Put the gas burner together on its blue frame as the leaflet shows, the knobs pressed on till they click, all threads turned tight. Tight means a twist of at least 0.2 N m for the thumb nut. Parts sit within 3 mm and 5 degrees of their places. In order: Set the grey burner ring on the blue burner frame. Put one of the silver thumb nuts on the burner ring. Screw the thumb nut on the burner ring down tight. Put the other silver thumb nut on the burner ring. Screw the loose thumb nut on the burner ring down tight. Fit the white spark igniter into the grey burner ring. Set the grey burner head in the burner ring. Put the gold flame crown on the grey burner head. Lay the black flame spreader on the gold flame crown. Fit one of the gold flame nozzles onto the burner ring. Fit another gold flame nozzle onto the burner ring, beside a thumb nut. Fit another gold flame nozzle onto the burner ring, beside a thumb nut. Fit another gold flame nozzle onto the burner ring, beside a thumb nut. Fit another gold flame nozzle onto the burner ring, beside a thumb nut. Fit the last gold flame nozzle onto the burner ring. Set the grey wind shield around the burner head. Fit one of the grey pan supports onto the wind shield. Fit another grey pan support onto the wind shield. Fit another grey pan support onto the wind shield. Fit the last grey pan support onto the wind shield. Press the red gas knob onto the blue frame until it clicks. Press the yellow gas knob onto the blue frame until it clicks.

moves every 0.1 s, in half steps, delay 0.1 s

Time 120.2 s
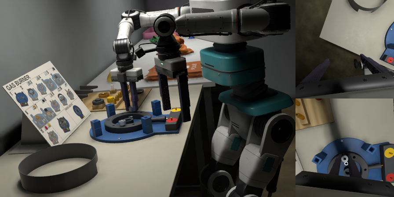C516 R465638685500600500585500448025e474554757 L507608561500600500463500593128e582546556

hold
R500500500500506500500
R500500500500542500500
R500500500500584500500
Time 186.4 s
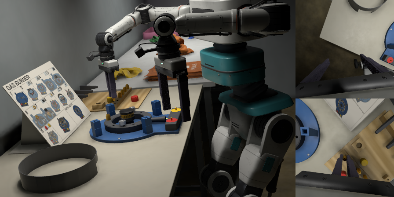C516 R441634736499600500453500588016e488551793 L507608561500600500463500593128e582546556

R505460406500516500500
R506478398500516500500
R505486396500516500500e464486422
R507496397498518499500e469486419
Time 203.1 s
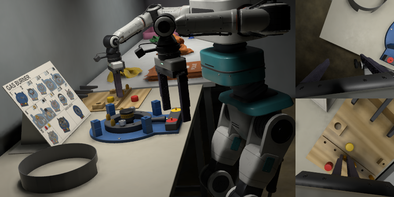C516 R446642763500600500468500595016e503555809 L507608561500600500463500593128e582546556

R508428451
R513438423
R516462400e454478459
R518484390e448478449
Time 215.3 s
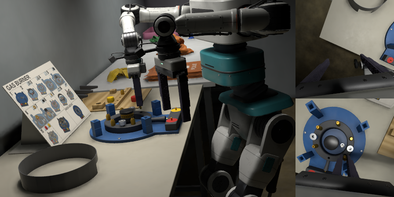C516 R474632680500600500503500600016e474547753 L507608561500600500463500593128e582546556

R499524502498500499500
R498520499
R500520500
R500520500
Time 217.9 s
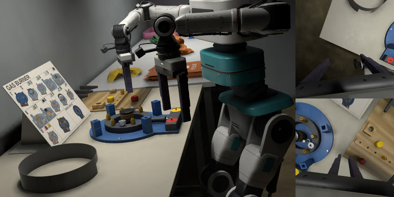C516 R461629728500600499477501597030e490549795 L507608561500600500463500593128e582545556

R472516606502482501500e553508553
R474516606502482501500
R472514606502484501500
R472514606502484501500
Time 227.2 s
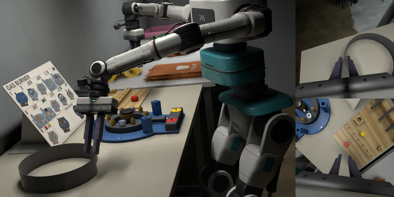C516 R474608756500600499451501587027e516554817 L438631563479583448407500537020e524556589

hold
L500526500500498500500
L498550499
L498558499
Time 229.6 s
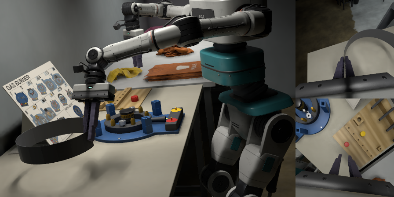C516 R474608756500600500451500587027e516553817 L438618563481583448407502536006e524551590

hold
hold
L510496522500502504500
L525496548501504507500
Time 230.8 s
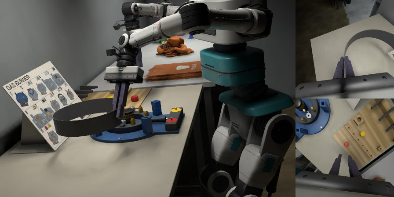C516 R474608756500600500451500587027e516554817 L459616601473583450411499547006e530541584

L555498600504506502500
L555496601504508502500
L555498601503508503500
L555498600503508503500
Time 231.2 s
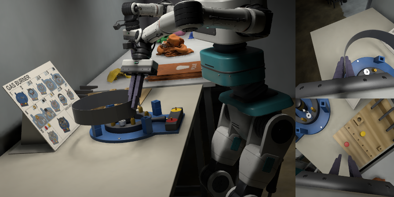C516 R474608756500600500451500587027e516554817 L471616622471583452414499551006e527539590

L554502597501508503500
L549508588504508502500
L535520565504506502500
L519530536
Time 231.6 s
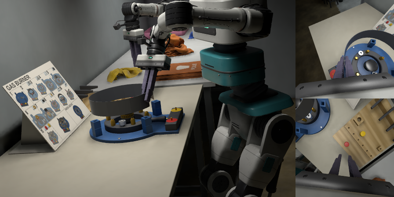C516 R474608756500600500451500587027e516554817 L482618642468583454417499556006e520540601

R500500500 L508522517
hold
hold
hold
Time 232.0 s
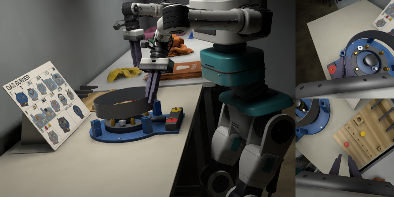C516 R474608756500600500451500587027e516554817 L484622645468583454417499556007e518542606

L498498499502502505500
L498498499504500506500
L500504500506498507500
L497508501509498510500
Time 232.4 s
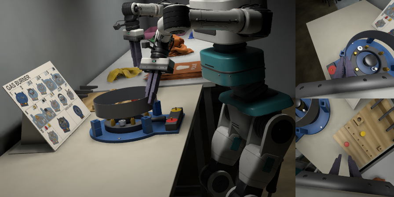C516 R474608756500600500451500587027e516554817 L484622645467583455417497556007e518542605

L497506501
hold
hold
hold
hold
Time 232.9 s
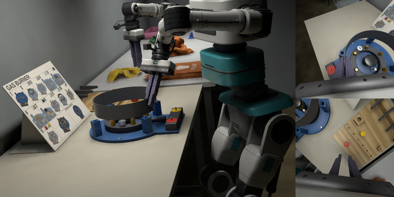C516 R474608756500600500451500587027e516554817 L484623645465583457417494556007e518543603

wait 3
L499504502
L499514502
L500530500
L500540500
L500548500
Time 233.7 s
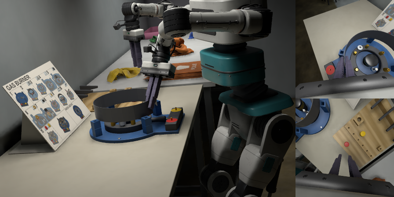C516 R474608756500600500451500587027e516554817 L484627645465583457417494556007e518545604

L499550502
L499542502
L499532502
L499516502
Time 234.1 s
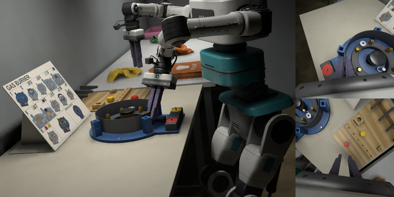C516 R474608756500600500451500587027e516554817 L484638645465583457417494556007e516552606

hold
hold
L500500500500498500514
hold
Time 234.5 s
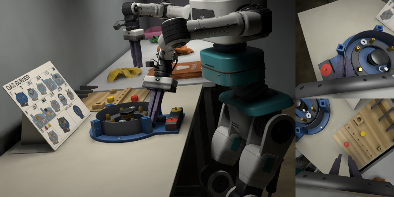C516 R474608756500600500451500587027e516554817 L484640645465583457417494556007e516553606

hold
hold
hold
hold
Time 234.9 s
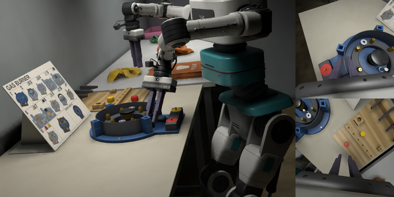C516 R474608756500600500451500587027e516554817 L483640645465583457417494555021e516553606

R493502501501494498496 L500488500
R479506504502482496500 L500464500
R461512510503466497500 L501438492
R444516513504450495500e467482480 L506422476503500497500
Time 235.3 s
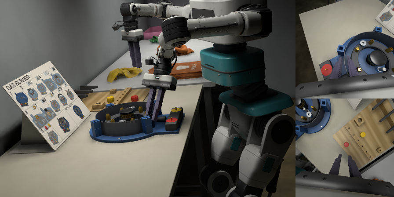C516 R472609756502600500445500584027e514553816 L483636645465583457417493555021e516551605

R430520516507440494500 L512426451508500492500
R423520517509436495500 L520446424513500490500
R423522517509434495500 L524466408514500488500
R421520516510432498500 L526474403514500487500
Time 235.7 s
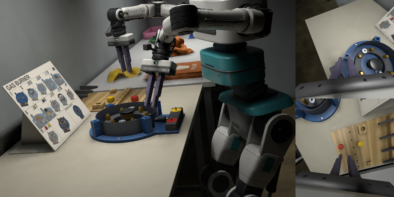C516 R458613759505600506416501554023e505550810 L486621635468587462417494555021e525541591

R420522518511432500500 L527480401514500487500
R419522518511432500500e463492465 L525482400514500487500
R419522518511432500500e464492463 L525484400514500487500
R417520517510432502500 L526484398514500487500
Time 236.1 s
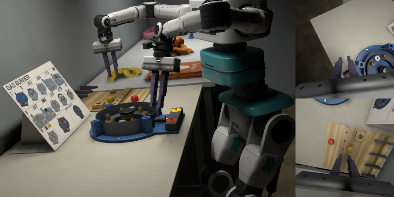C516 R441618763502599515400501507023e496548802 L492617614477593473417495555021e547541569

R417520517511432505500 L526484398514500487500e600510454
R417522517510432507500 L525482400514502487500e588508468
R415522516510432507500 L527484401514502487500
R415522516508434508500 L527484401513502486500
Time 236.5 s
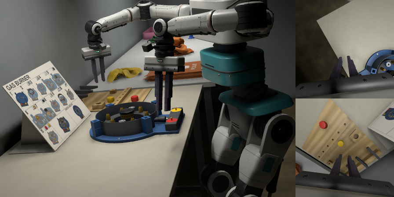C516 R423622766491597521410501457023e490548795 L498613592486598485417496555021e569544559

R415520512507434509500 L527484401513502486500
R415522512507432509500 L525482404513500486500
R417522510507434509500 L522486418512500488500
R422520510504438510500 L517490440508502492500
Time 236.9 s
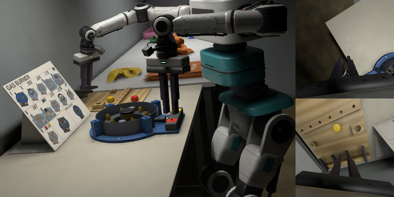C516 R404627769476595518441501419023e487551791 L504609570496600496417499556021e580547556

R434516507502446510500 L509494465502502494500
R453510504501462507500 L504496486
R471506501501478507500
R488502502500490504500
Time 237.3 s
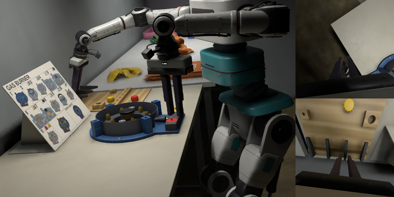C516 R390630771466594509476501403023e484555787 L507608562500600500417500556021e581547556

L500500500
hold
hold
R501518498502502501500
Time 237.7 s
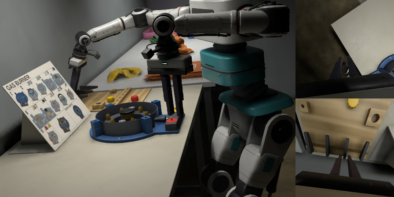C516 R389631771464593507480500402023e484556788 L507608562500600500417500556021e581547556

R503534499503502499500
R503540499
R500534500
R501520498
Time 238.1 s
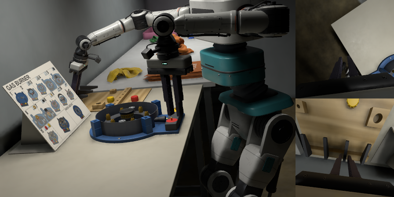C516 R389636771464593509479502402023e484558787 L507608562500600500417500556021e581547556

R501508498
hold
R500500500500500500477
hold
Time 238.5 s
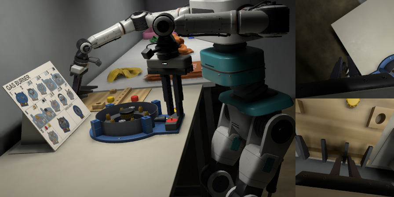C516 R389639770464593509479501402023e483559786 L507608562500600500417500556021e581547556

hold
hold
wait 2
R500494500
R500472500
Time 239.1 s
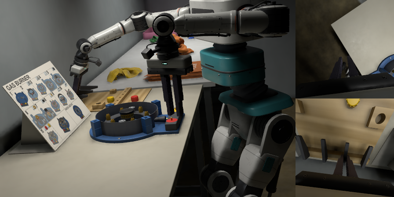C516 R389639770464593509479501402011e483559786 L507608562500600500417500556021e581547556

R501444498
R507416490500502500500e509460510
R516402478500506500500e507454509
R534420451500514500500e505458504
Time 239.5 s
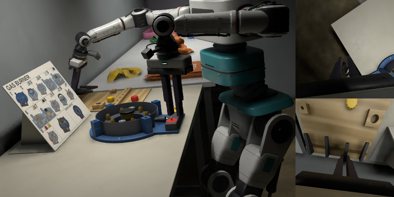C516 R390629770464593509479501402011e484554788 L507608562500600500417500556021e581547556

R548452427499522497500
R557480411499526497500
R561496407499528497500
R563504407499528497500
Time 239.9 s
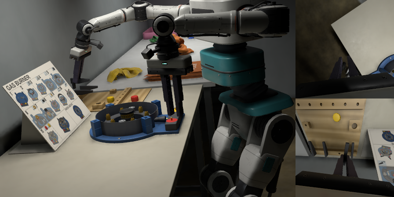C516 R399617756467593514465501406011e485547787 L507608562500600500417500556021e581547556

R562504405497526497500
R562504405496526498500
R562504405496528498500e478488449
R562504405497528497500e478486440
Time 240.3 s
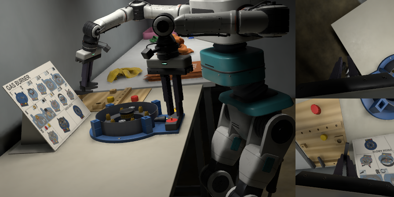C516 R413618735471594519447501415011e481545780 L507608562500600500417500556021e581547556

R564504406497528497500
R564504406498528499500
R563504407498526499500
R561504407496526498500
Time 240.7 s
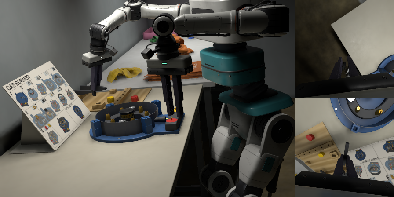C516 R427619715477594524430501428011e476544766 L507608562500600500417500556021e581547556

R560504410496526498500
R548502429498522499500
R532502451498514499500
R517502475498506499500
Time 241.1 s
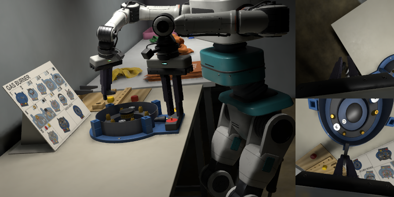C516 R440619697482595526418500442011e474544750 L507608561500600500417500556021e581547556

R505500493498502499500
R500498500
hold
R501500498
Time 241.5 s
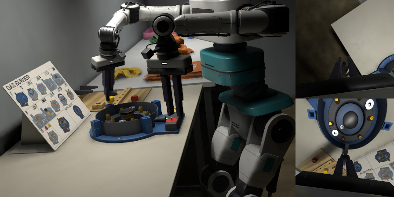C516 R442620694483595526417500445011e474544748 L507608562500600500417500556021e581547556

R505510493
R507520488
R507522490
R502520496
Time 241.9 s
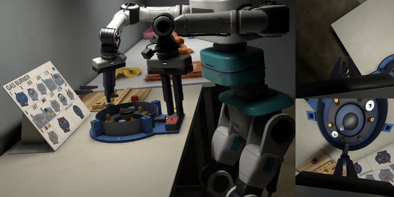C516 R443622692483595526417500445011e474546746 L507608562500600500417500556021e581547556

R500522500498500499500
R500524500
R500524500
R500522500
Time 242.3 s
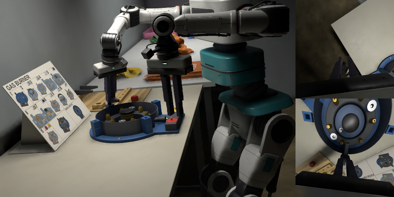C516 R443627692484595525417500445011e473548746 L507608562500600500417500556021e581547556

hold
R500504500
hold
hold
R500504500500500500510
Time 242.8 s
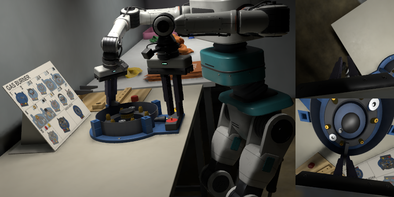C516 R443630692483595526417500445011e473550745 L507608562500600500417500556021e581547556

hold
hold
hold
L500500500
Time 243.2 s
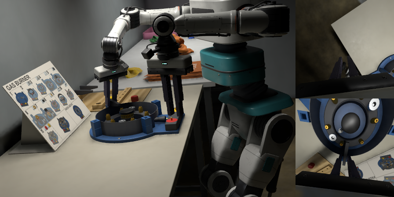C516 R443630692483595526417500445021e473550745 L507608562500600500417500556021e581547556

hold
R500486500
R500464500
R494448515500494500500
